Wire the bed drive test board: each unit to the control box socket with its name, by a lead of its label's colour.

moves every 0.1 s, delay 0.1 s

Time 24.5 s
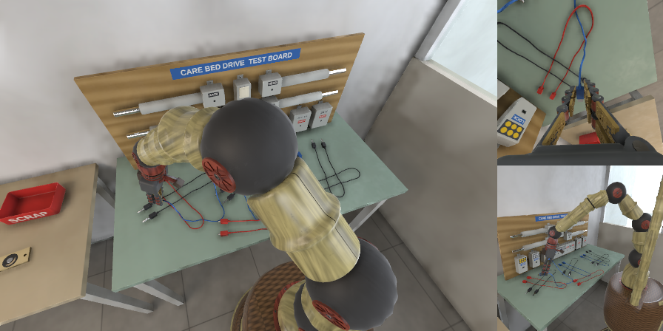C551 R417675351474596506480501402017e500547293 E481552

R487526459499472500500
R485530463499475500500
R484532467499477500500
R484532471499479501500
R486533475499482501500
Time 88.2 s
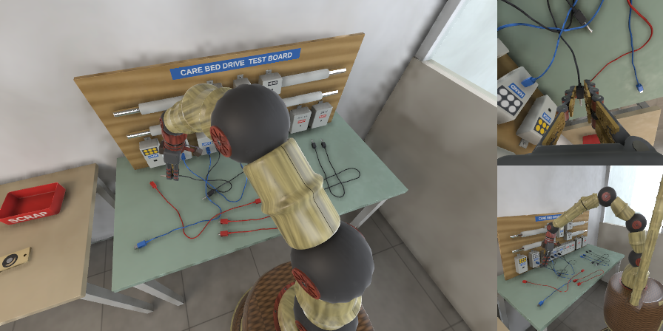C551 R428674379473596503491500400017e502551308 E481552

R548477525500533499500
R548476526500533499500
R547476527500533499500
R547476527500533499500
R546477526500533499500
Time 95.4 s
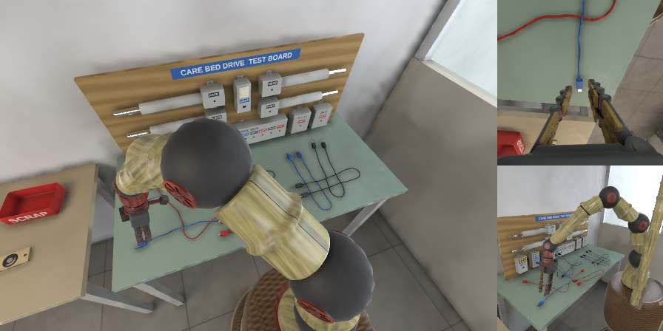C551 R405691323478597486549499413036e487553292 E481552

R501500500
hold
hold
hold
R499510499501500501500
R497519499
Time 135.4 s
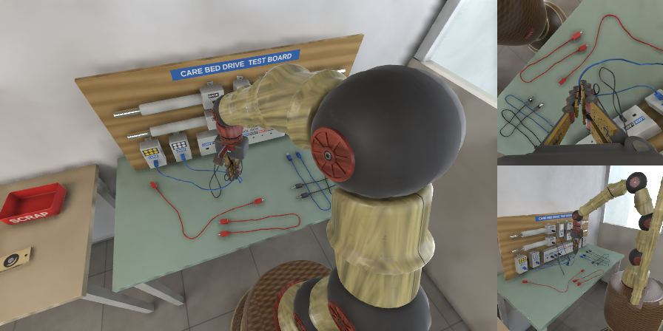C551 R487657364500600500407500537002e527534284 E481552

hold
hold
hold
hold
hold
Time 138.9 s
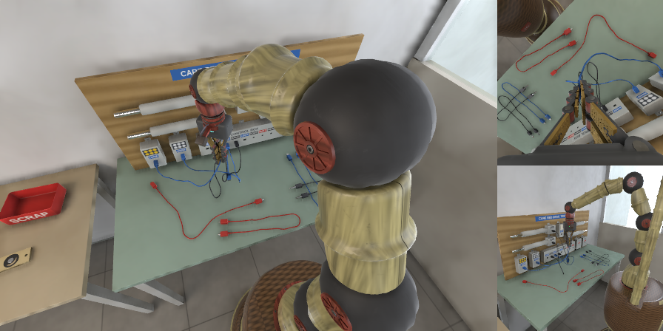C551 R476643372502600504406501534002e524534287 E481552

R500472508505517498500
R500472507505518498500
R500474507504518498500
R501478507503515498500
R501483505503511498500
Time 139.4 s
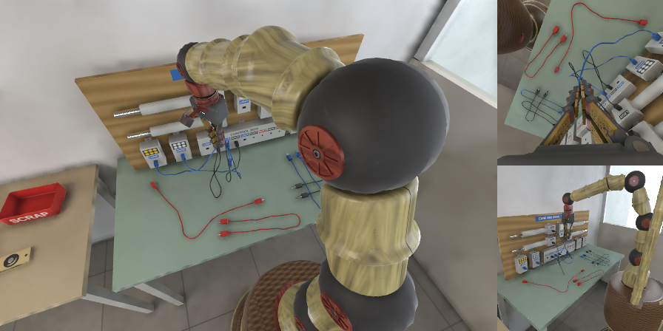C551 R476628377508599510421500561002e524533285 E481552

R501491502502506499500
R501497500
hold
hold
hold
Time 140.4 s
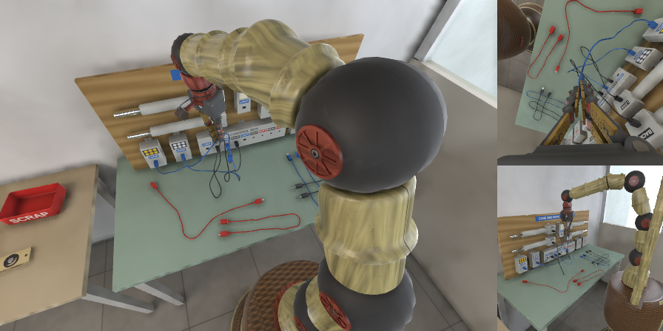C551 R476625378510599511426500567002e524532285 E481552

hold
hold
hold
hold
hold
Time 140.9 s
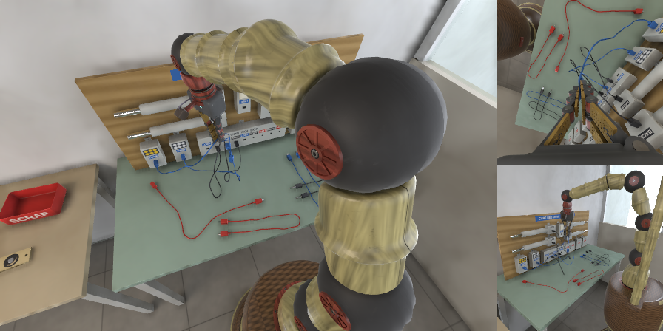C551 R476625378510599511426500567002e524532285 E481552

hold
hold
hold
hold
hold
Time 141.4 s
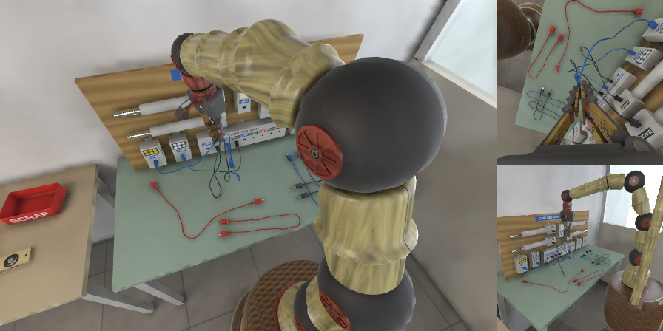C551 R476625378510599511426500567002e524532285 E481552

hold
hold
hold
hold
hold
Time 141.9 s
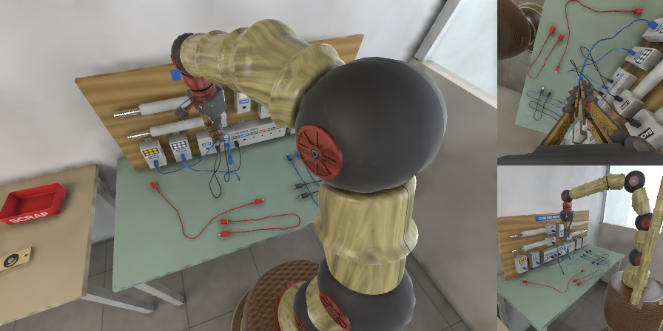C551 R476625378510599511426500567002e524532285 E481552

hold
hold
hold
hold
hold
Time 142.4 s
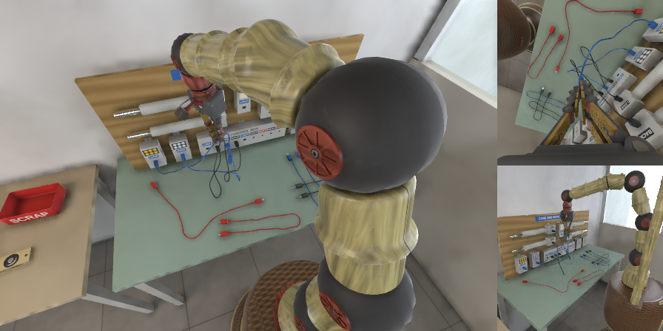C551 R476625378510599511426500567002e524532285 E481552

hold
hold
hold
hold
hold
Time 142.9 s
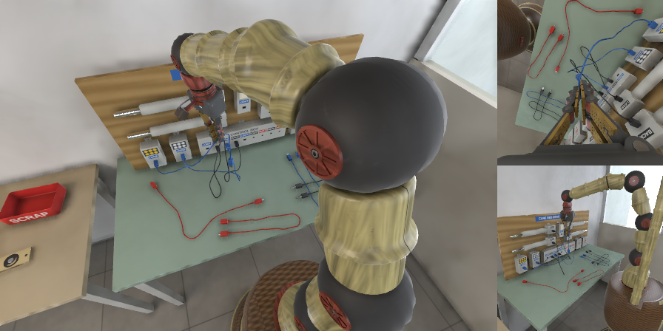C551 R476625378510599511426500567002e524532285 E481552

hold
hold
hold
hold
hold
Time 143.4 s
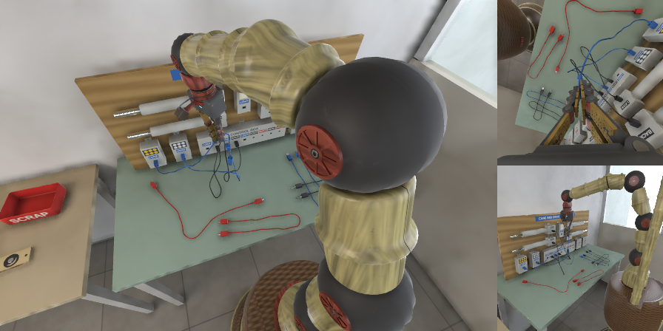C551 R476625378510599511426500567002e524532285 E481552

hold
hold
hold
hold
hold
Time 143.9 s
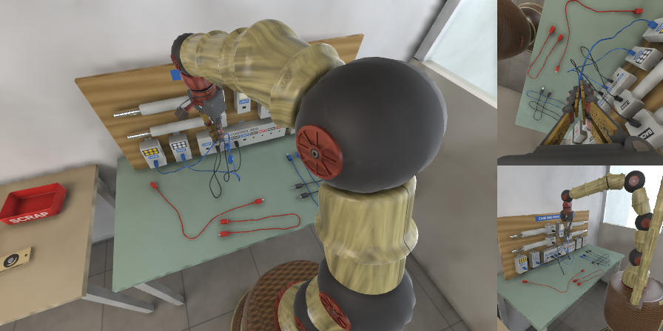C551 R476625378510599511426500567002e524532285 E481552

hold
hold
hold
hold
hold
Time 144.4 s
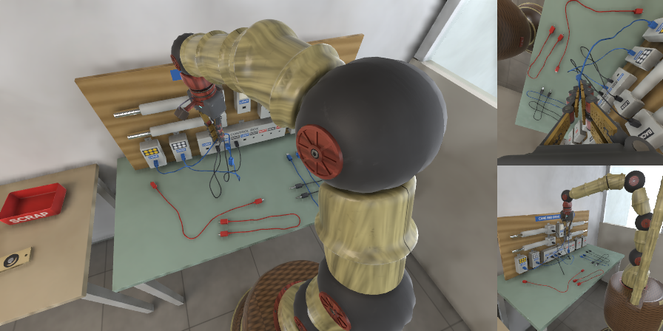C551 R476625378510599511426500567002e524532285 E481552

hold
hold
hold
hold
hold
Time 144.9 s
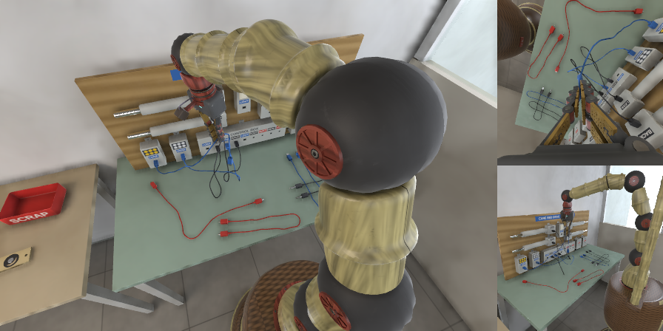C551 R476625378510599511426500567002e524532285 E481552

hold
hold
hold
hold
hold
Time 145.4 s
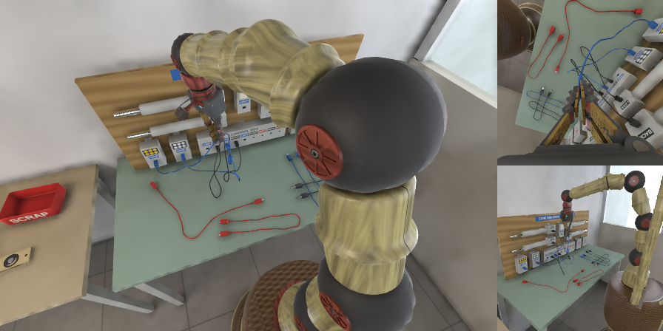C551 R476625378510599511426500567002e524532285 E481552

hold
hold
hold
hold
hold
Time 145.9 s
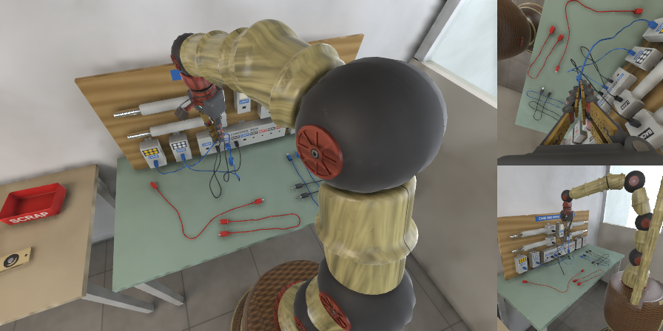C551 R476625378510599511426500567002e524532285 E481552

hold
hold
hold
hold
hold
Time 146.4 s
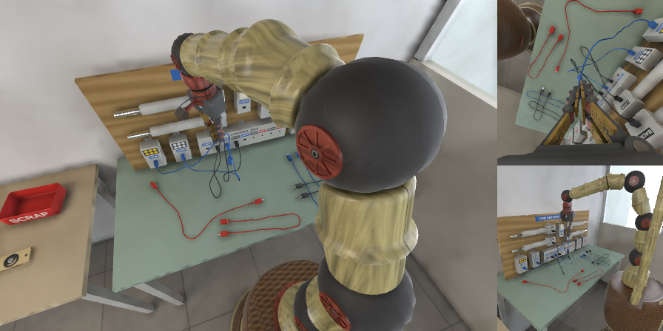C551 R476625378510599511426500567002e524532285 E481552

hold
hold
hold
hold
hold
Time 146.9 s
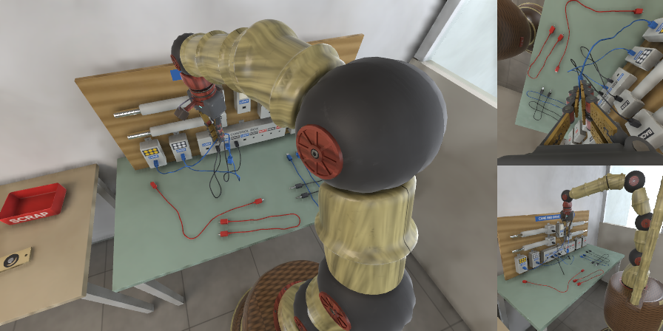C551 R476625378510599511426500567002e524532285 E481552

hold
hold
hold
hold
hold
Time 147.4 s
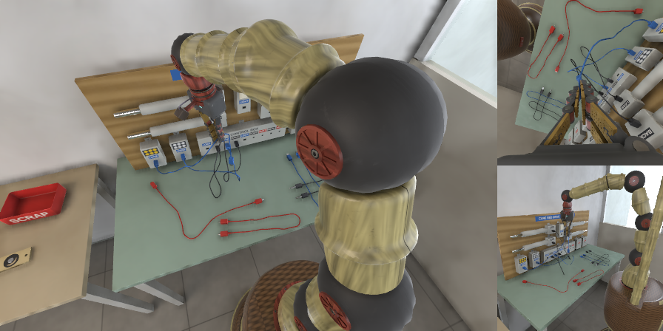C551 R476625378510599511426500567002e524532285 E481552

hold
hold
hold
hold
R494505487499497501500
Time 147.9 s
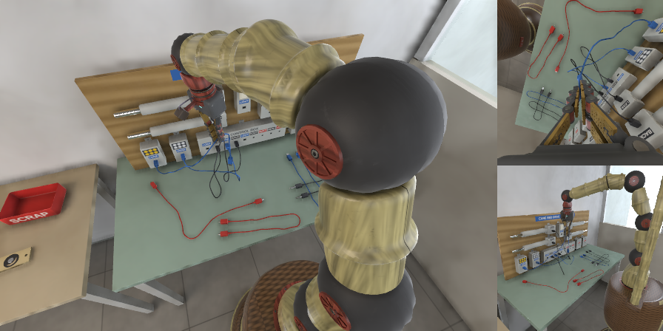C551 R476625378510599511426500567002e524532285 E481552

R486509476499495501500
R481513470499493501500
R480515471498493501500
R478517475498493502500
R476519480498493502500
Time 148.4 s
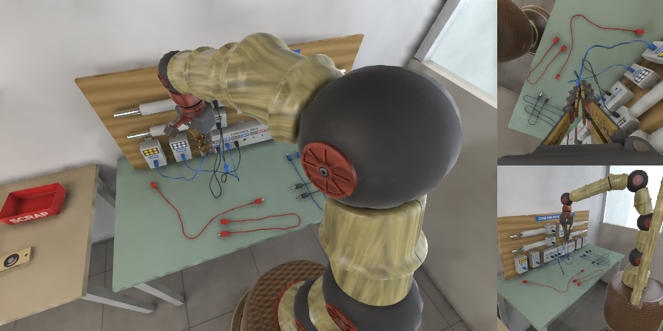C551 R467630367508599510419501559002e524532281 E481552

R474521485498494501500
R474523490498495501500
R473523496499496501500
R474523500500496501500
R474523503500496501500
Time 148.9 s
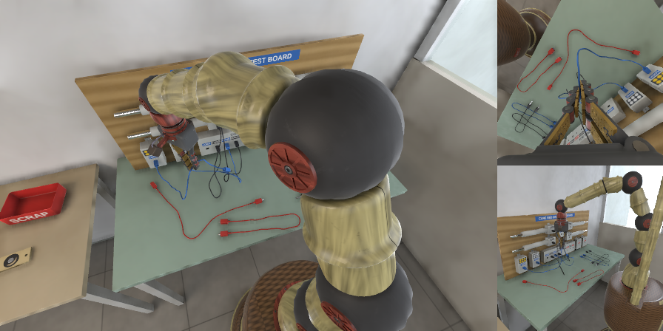C551 R453641362506599508414501551002e517534284 E481552

R474524503500496501500
R475524503500496501500
R476524503501497501500
R481524503501497501500
R487525503
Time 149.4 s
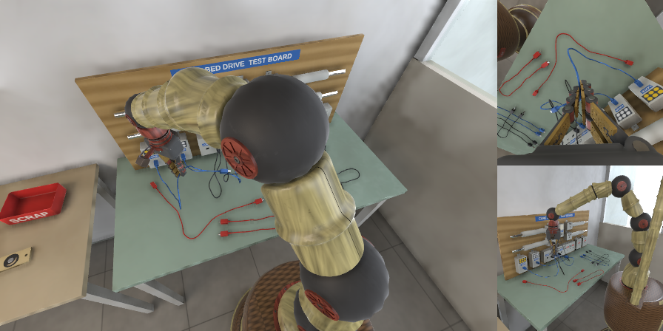C551 R441652363506599509411501546002e506540292 E481552

R492525502
R495524501
R498523497500499501500
R500522493500498501500
R504518485499497501500
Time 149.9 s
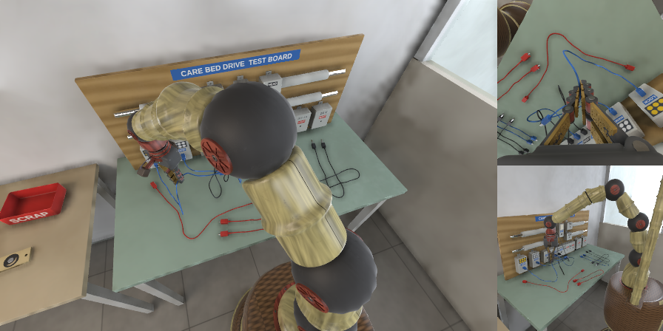C551 R436666364505599509410500544002e500544296 E481552

R506514477498496501500
R507511473498495501500
R507511473498495501500
R506512474498495501500
R506513474498496501500
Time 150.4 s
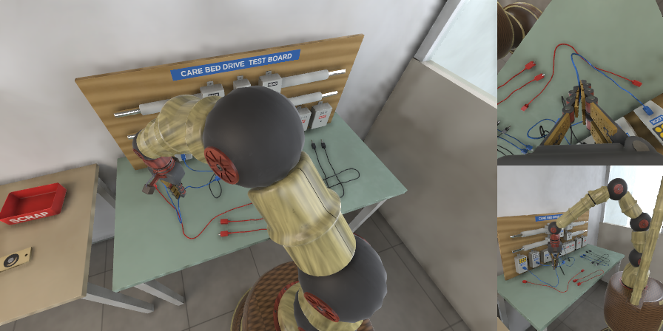C551 R438672354503600507407500538002e501543293 E481552

R506514474498495501500
R507517475497495501500
R507520477497495501500
R507522478497495501500
R506523479498495500500
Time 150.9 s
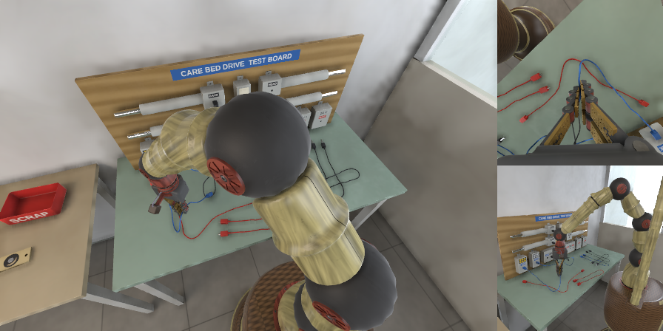C551 R441680341501600503404500530002e502543290 E481552

R505523480498495500500
R504524482498496501500
R505525484499497501500
R503524487499497501500
R503524488500497500500
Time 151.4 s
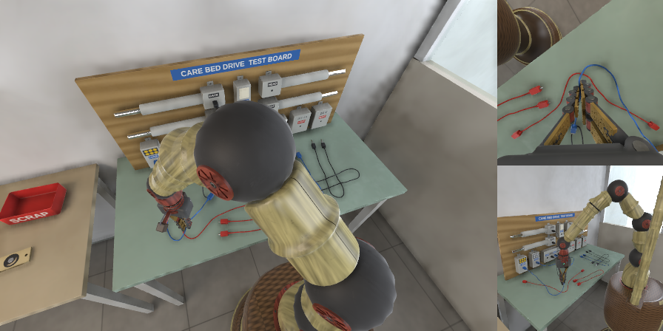C551 R443694331500600501402500522002e499546290 E481552

R502524489500497500500
R502521490500498500528
R502513494
R501505498
hold
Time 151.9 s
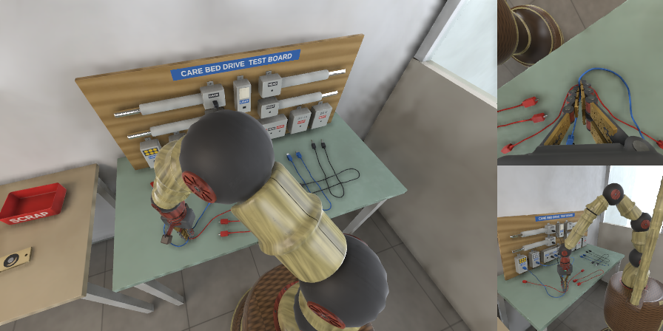C551 R443703327501600500402501518002e494550292 E481552

hold
hold
hold
hold
hold
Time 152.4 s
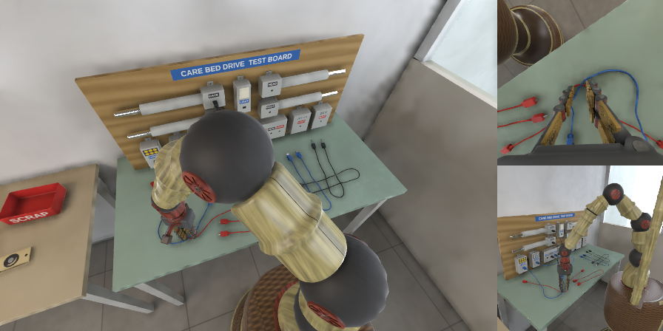C551 R443703327501600500402501518030e494550292 E481552

hold
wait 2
R501494495507500499506
R500487492514500498500
R499480489517500497500
R500477492516500497500
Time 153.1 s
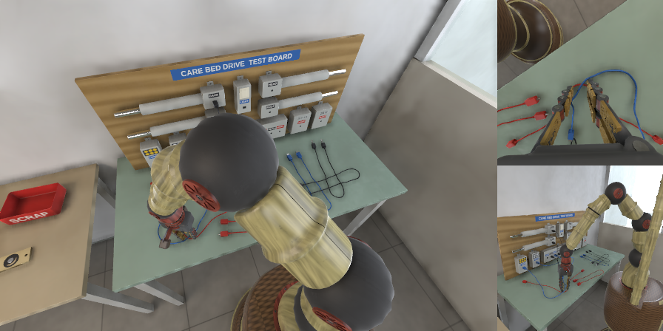C551 R443701325502600509402500518030e495548287 E481552

R501475500512502498500
R504475510506503500500
R512482530501505500500
R520490548500507500500
R524496559500508499500
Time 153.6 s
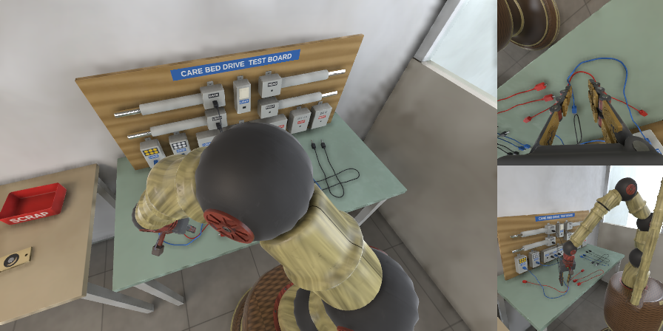C551 R444689329505597525402500522036e501543281 E481552

R524499558500508500500
R520501548501506500500
R515503536501504500500
R511512526501503499500
R509520521
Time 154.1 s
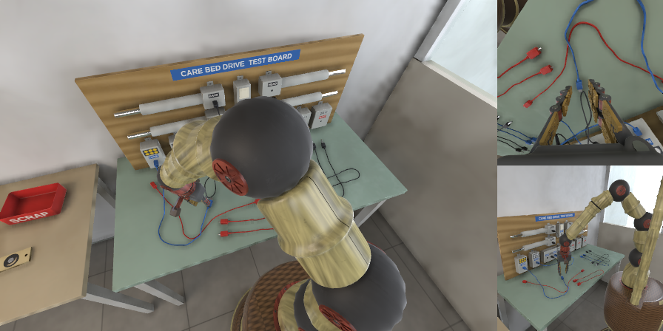C551 R454688353508597524406500533036e503545291 E481552

R507518512
hold
hold
hold
hold
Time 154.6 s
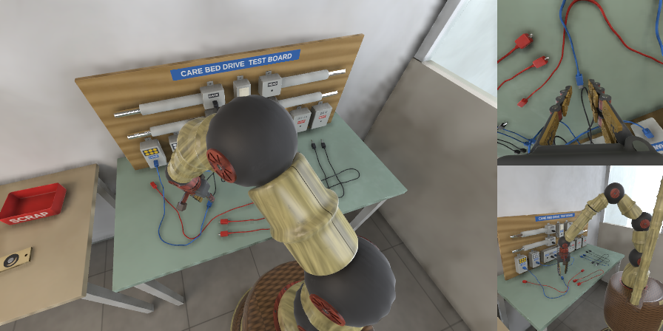C551 R457694361509597524406501535036e501549297 E481552

R500508493500495501500
R500514487500491501500
R501519490501492501500
R501519499501496501500
R503521503
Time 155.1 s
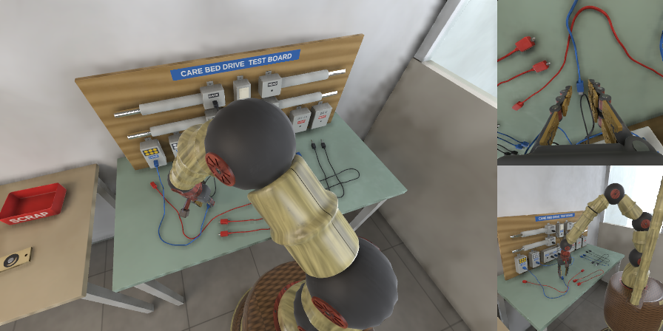C551 R457698358506596526404499527036e500550296 E481552

R502519504
R502511502
R501504501
hold
R501500499500500500464
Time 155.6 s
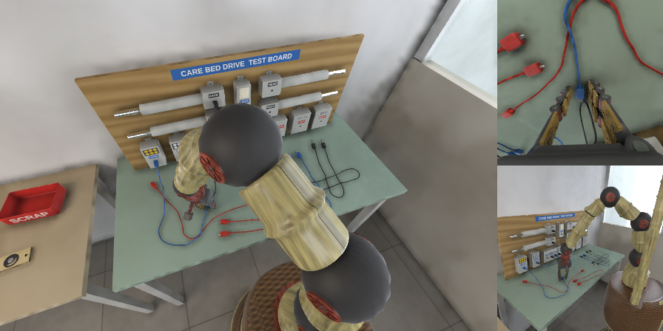C551 R457705359506597526403499526036e497554300 E481552

R501501499
hold
hold
hold
hold
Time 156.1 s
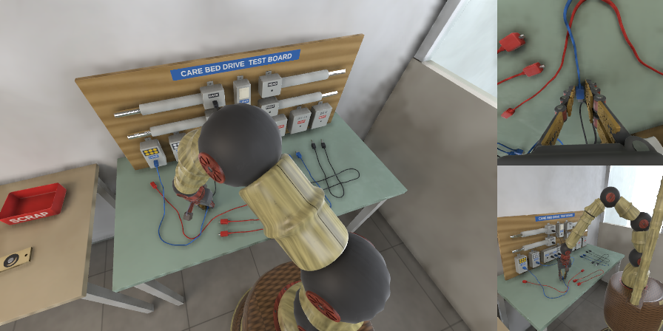C551 R457705359506597525403499526019e497554300 E481552

hold
hold
hold
hold
R499485494500499500500
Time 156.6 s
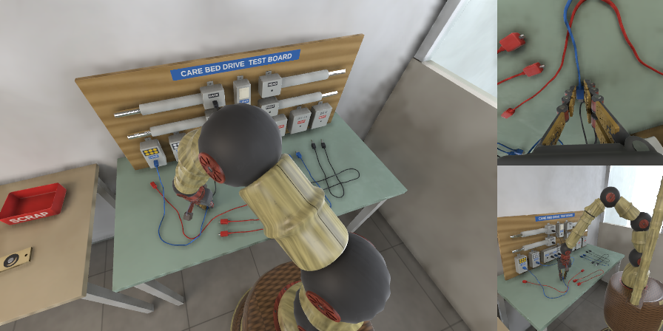C551 R457705359506597525403499526017e497554300 E481552

R497470490
R493456493500496500500
R492452500500494500500
R489448508500492500500
R488448513499491500500
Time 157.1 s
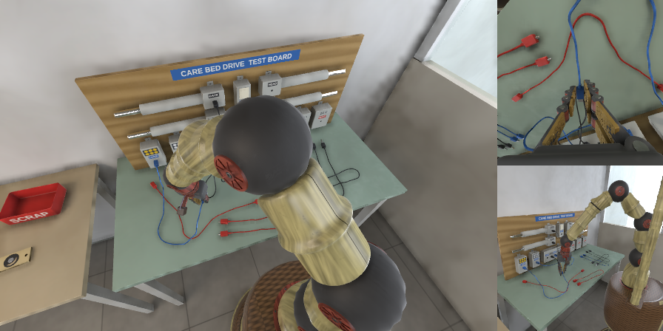C551 R454687357504596526402499519017e503546292 E481552

R488449519499490500500
R489452524500489500500
R491456531500489499500
R491460537500489499500
R493466543500490500500
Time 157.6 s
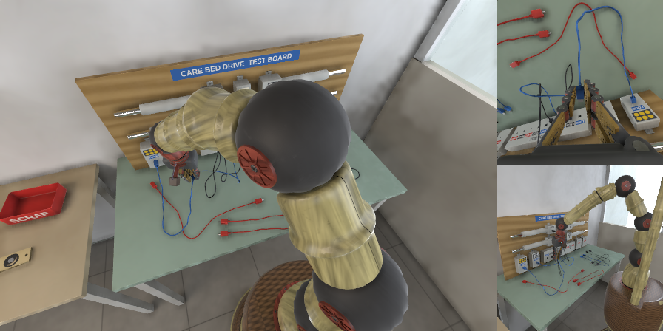C551 R448664367500597526400499503017e510539289 E481552

R494472546501490501500
R498485549501489501500
R501501549501487500500
R506523541501488500500
R511539531501489500500
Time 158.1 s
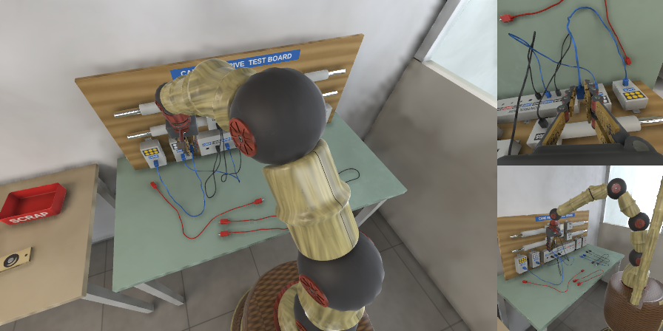C551 R446655394494597524402499480017e508542300 E481552

R515547523502491500500
R517547521501494501500
R519543519501497501500
R519540519
R513534516
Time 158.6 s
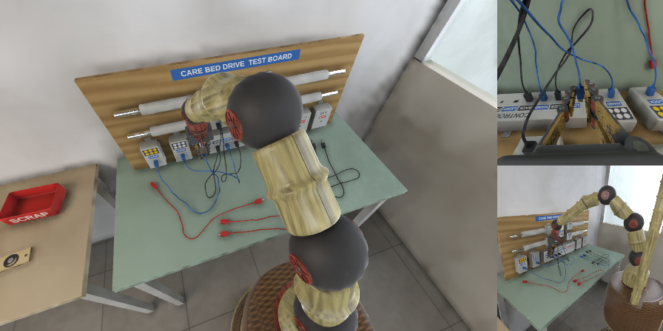C551 R453677406491597524405499469017e505551314 E481552

R508529513
R503517507
R502506502
hold
hold
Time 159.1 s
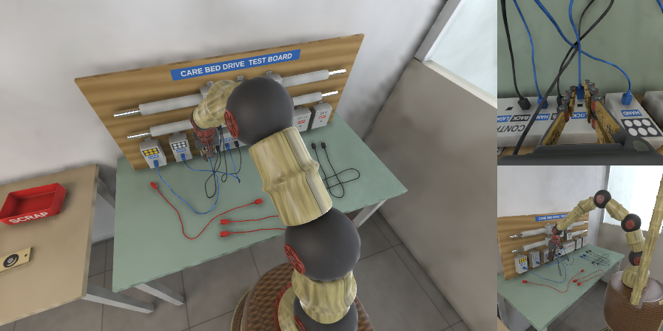C551 R456686411491596525405499469017e504557321 E481552

hold
R500499505499499499500
R500498510
R499499512499499499500
R499501509
